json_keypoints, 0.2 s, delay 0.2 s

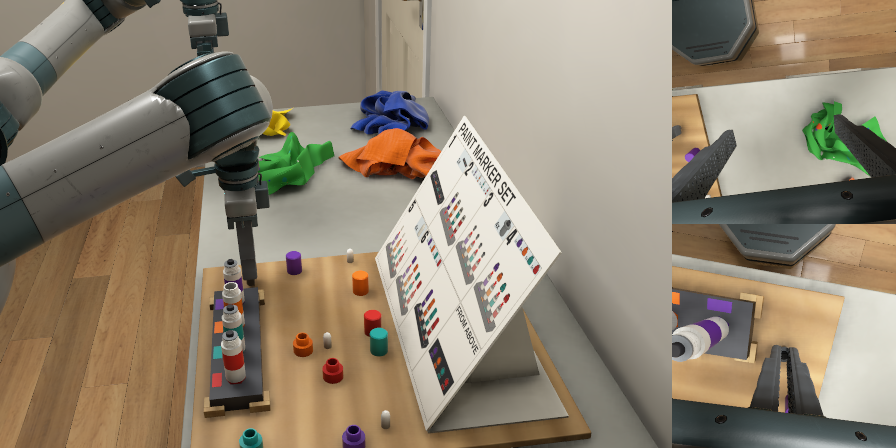R 490 102 43, 0 0 -100, 2 100 0, 9. L 456 396 243, 0 0 -100, 0 100 0, 128. Camera 496 -974 746, 12 86 -50, 99 -16 -4
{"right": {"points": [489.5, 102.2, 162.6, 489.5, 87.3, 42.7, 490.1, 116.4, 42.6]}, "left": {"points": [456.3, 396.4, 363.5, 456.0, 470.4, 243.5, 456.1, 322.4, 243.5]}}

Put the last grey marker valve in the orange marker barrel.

{"right": {"points": [488.8, 95.3, 221.0, 489.0, 84.9, 101.0, 489.5, 105.2, 101.0]}, "left": {"points": [456.3, 396.0, 363.5, 456.1, 470.1, 243.6, 456.2, 322.1, 243.4]}}
